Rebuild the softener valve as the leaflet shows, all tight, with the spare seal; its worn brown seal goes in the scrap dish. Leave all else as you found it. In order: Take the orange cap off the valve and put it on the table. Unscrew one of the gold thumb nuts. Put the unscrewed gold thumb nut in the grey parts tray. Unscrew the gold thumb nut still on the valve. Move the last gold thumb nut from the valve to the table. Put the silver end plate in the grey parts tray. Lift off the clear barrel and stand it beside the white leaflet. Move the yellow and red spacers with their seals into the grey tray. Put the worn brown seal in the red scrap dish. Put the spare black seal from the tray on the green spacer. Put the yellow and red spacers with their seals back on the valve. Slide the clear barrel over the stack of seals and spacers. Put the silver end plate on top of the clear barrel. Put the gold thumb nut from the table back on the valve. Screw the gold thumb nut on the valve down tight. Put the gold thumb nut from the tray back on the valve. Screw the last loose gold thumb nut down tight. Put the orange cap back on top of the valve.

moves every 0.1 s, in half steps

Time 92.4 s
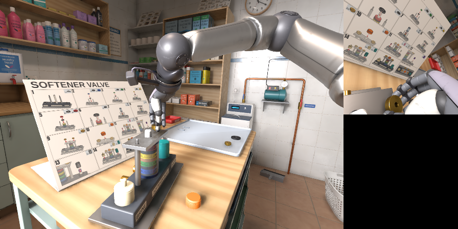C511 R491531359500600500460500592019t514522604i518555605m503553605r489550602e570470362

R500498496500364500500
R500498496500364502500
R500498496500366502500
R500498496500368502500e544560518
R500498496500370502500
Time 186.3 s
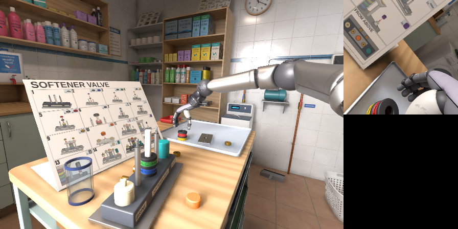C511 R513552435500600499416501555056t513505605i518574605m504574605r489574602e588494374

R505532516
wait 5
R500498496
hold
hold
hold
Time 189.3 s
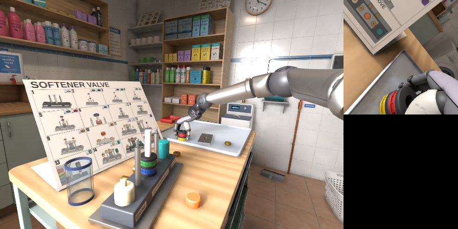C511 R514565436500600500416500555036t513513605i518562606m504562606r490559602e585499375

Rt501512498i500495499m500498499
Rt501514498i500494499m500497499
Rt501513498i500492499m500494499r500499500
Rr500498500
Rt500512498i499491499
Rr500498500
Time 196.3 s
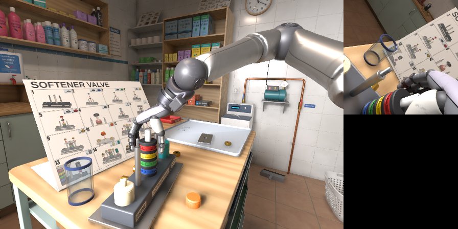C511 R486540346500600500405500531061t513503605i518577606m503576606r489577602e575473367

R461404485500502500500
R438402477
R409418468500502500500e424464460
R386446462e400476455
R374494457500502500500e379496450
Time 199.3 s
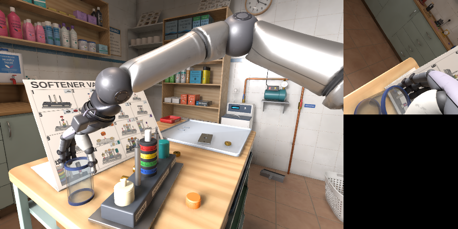C511 R450549335500600500406500533067t513500605i518579606m503579606r489580602e537475350

R502508498
hold
Rt500503500i500498500m500496500r500496500
Rt500504500i500497500r500495500
Rm500495500r500495500
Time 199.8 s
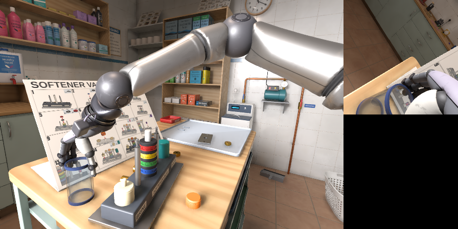C511 R450550335500600500406500533062t513502605i518577606m503576606r489577602e537475350

Rt500503500i500497500m500495500r500495500
Rt500504500i500497500m500495500r500495500
R500498498m500495500r500495500
Rt500503500i500497500m500495500r500495500
Rt500503500i500497500m500495500r500495500
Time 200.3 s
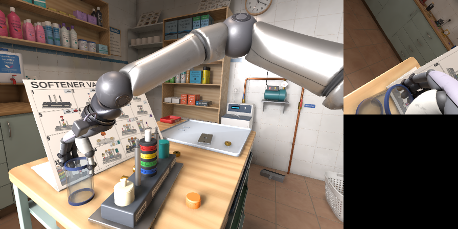C511 R450550335500600500406500533053t513506605i518574606m503569606r489569602e537475350

Rt500499500m500500499r500495500
Ri500497500r500495500
Ri500497500r500495500
Ri500497500r500495500
Ri500496500r500495500
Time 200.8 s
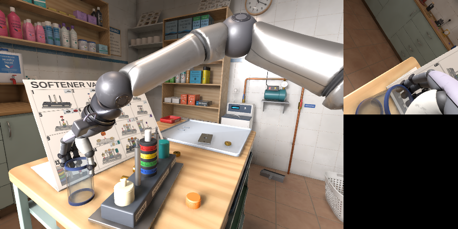C511 R450550335500600500406500533052t513505605i518570606m503570605r489562602e537475350

Ri500501500r500498500
Rt500506500i500498499m500499500r500504500
Rt500512499i500496499m500497500
Rt500515499i499493499m500496500
Ri499492500
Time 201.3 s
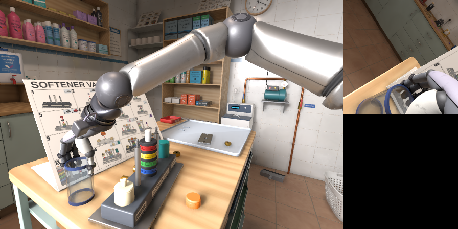C511 R450550335500600500406500533048t513508605i518569605m503569605r489564602e537475350

Rt501514499i499489499m500493499r500498500
hold
hold
R502484498m501494499e505500506
R502468498
R502444498
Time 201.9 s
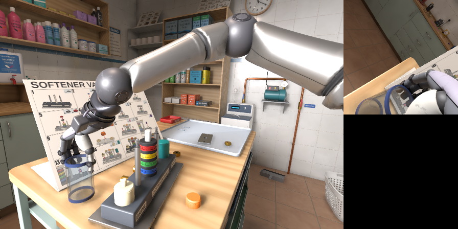C511 R450547335500600500406500533048t513508605i517568605m503568605r489562602e538475351

R502424498
R510408501
R522400504e543466508
R547398512e562464521
R570398520500498500500
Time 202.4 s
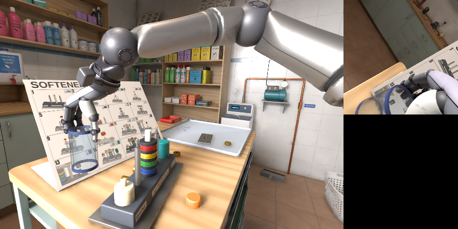C511 R454529336500600500406500533048t513508605i517568605m503568605r489562602e545468352

R597398530
R615398534
R624402537500498500500
R622410535e628500537
R605436531500496498500
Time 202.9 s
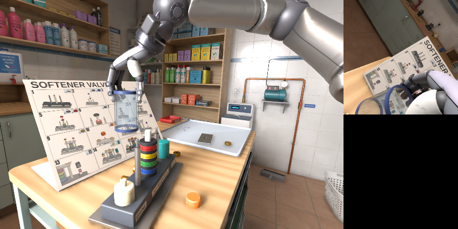C511 R477509343499600500405499532048t513508605i517568605m503568605r489562602e569463359

R582466523
R554498515
R529516508
R512518503
hold
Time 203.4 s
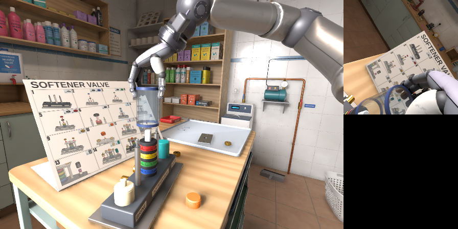C511 R487509346500600500405500531048t513508605i517568605m503568605r489562602e581466363

R502504498
hold
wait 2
R500504498
R500512498
R500518498
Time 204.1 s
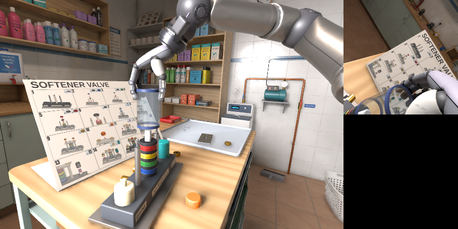C511 R487510346500600500405500531048t513508605i517568605m503568605r489562602e581467363

R498520498
R498524498
R500530498
R500542498
R500554498
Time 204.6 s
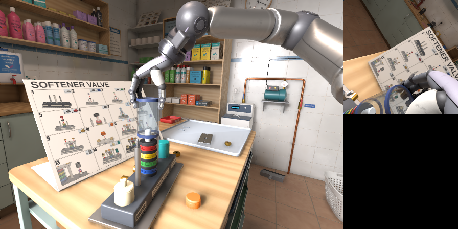C511 R487516347500600500405500531048t513508605i517568605m503568605r489562602e580468364

R500562498e493520513
R500568496
R500570498
R500570498
R502568498t500515498i500491499m500494499
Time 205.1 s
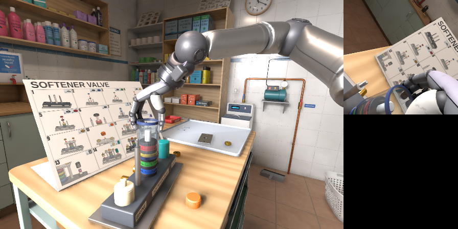C511 R487530347500600500405500531048t513508605i517568605m503568605r489562602e578471366

R502562496
R500550496
R500536498t500511499i500493499m500496499
R500520498t500504500i500498500m500498500
Rt500499500i500501500m500501500r500501500
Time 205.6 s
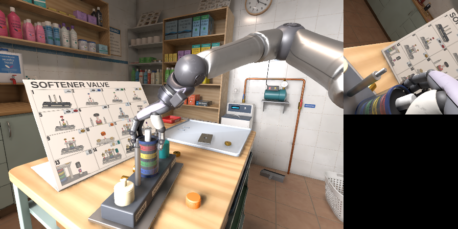C511 R487540347500600500405500531048t513507604i518568605m503568605r489562602e576474367

Rt500498500i500502500m500502500r500503500
Rt500497500i500504500m500504500r500504500
Rt500496500i500504500m500505500r500505500
Rt500494500i500508500m500508500r500514500
Rt500496500
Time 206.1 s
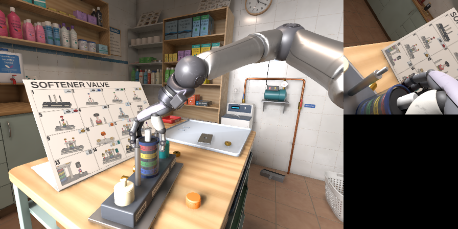C511 R487540347500600500405500531059t513502604i518574605m503574605r489569602e576474367

hold
hold
hold
hold
R500488498
R500472500t500499500i499502500m501502500r500502500
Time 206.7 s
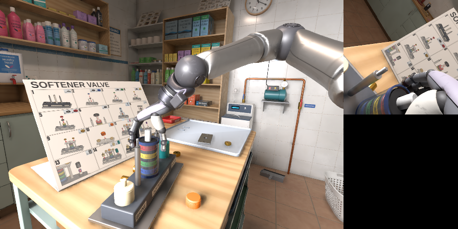C511 R487539347500600500405500531066t512500604i518578605m503578605r489579602e576474367

R505446506e522496498
R509428515t500499500
R523422534m500501500
R535430555
R549450580
